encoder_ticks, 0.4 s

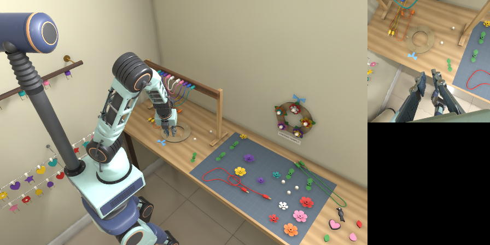R joints 64 27 69 142 -45 17 4, 388 52 206, 24 22 -95, 62 -78 -2, 21. Torso joints 408. Base. Camera -229 -759 1123, 50 57 -65, 71 -70 -7
2776,2351,2832,3669,1532,2243,2090,21,408,0,0,2048

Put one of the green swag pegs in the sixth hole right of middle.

2778,2352,2833,3669,1532,2244,2088,21,408,11,-45,2048
